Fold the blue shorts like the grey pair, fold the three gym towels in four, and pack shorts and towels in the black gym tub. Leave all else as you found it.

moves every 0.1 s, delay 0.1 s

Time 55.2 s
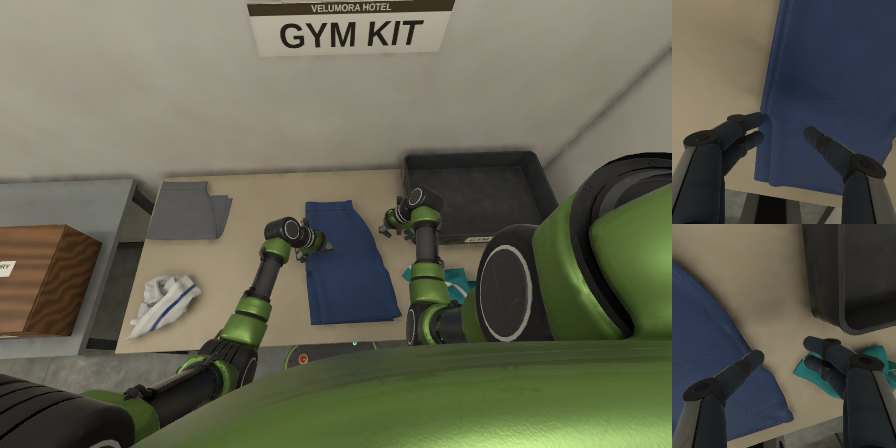C564 R557726351518598500598482495043t500469646i512529647m488529647e553654265 L485728333501600500598499521042t500530645i512471647m488471646e449652247 E484564

R469500500500494500500 L473499486500494501500 B505493476
R469499499500494500500 L473500484500494501500 B505493475
R468499498500495501500 L473500484500494500500 B505493476
R468499497500494501500 L473500483500494500500 B505493476
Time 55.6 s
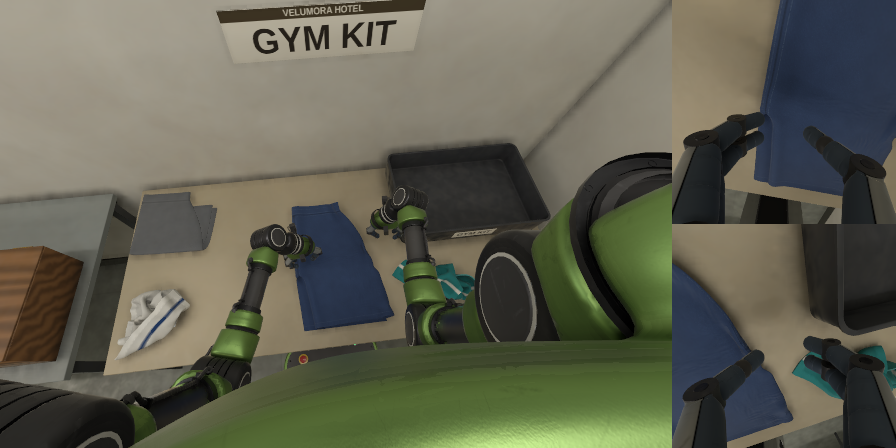C564 R544726350518598501598482502043t500469646i512529647m488529647e551654264 L474728327500600500596500528042t500530645i512471647m488471646e446653238 E484564

R469499497501494501500 L474499483500495500500 B505493476
R470500497501494500500 L475499484500495500500 B505493477
R472500497500495500500 L477500484500495500500 B505493478
R473500496500495500500 L479500485500495500500 B505494479
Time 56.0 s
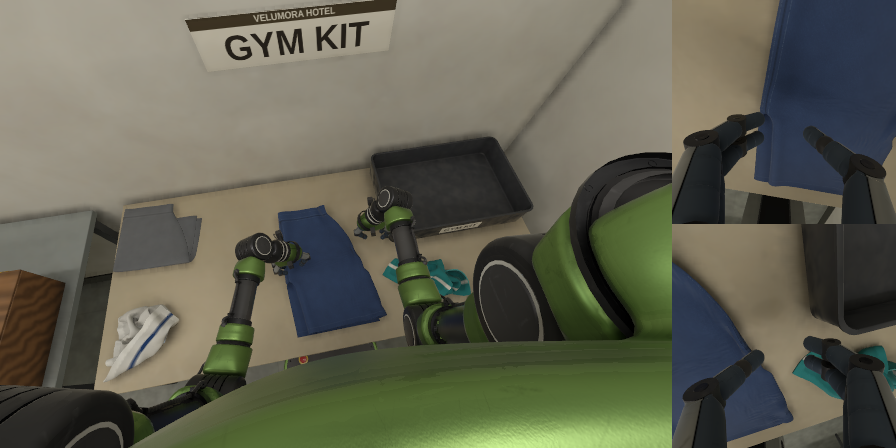C565 R535729349518598503598482509043t500469646i512529647m488529647e552656264 L466730321500600500594499534042t500530645i512471647m488471646e446656230 E484564

R475499496500496501500 L480500485500495501500 B504495480
R477499496500496501500 L482499486500495501500 B504495483
R479499496500496500500 L484499487500496500500 B503495485
R482499497500497500500 L486499488500497500500 B503496487
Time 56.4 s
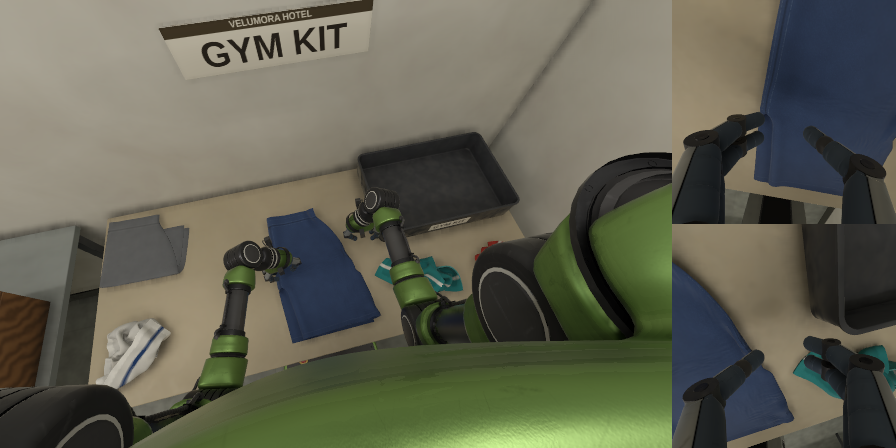C564 R522727347517598504597482515043t500469646i512529647m488529647e547654263 L455729315500600500591500540042t500530645i512471647m488471646e442654223 E484564

R486499497500497500500 L488500490500497500500 B502497489
R489499497 L491500492 B502498491
R492499497500498500500 L493500494 B502498493
R494499498
